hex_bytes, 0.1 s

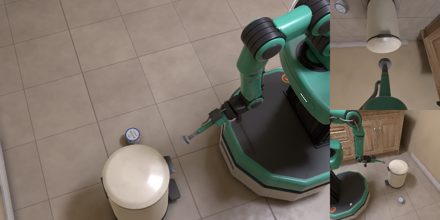R 73 1320 601, -79 51 -36, 41 0 -91, 40. Camera 1823, 0 88 48, 100 0 0

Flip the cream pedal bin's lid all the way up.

857804833800800800000
